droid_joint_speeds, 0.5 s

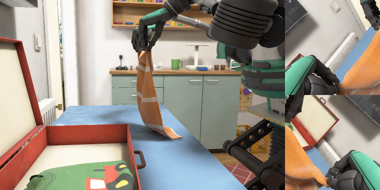R joints 44 112 -12 118 120 -49 -4, 483 -325 338, 18 9 -98, 89 41 20, 0, tips 15 45 123, 22 55 127, 5 40 122, -13 47 121, -28 49 109. L joints 107 15 -66 107 57 -91 60, 484 -111 341, 19 -10 -98, -88 43 -21, 0, tips 15 -39 125, 22 -53 127, 5 -51 127, -13 -47 122, -28 -49 109. Torso joints 159. Base. Camera 601 670 304, -13 -98 -17, -99 13 1

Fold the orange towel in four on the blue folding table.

[0.02, -0.01, 0.23, -0.10, 0.09, -0.12, 0.01, 1.00, 0.000, 0.000, 0.000, 0.000, 0.000, 0.000, 0.000, 0.000, 0.000, 0.000, 0.000, 0.000, 0.000, 0.000, 0.000, 0.18, -0.01, 0.11, -0.04, 0.07, -0.07, -0.01, 1.00, 0.000, 0.000, 0.000, 0.000, 0.000, 0.000, 0.000, 0.000, 0.000, 0.000, 0.000, 0.000, 0.000, 0.000, 0.000, 0.001, 0.000, 0.000, 0.000]
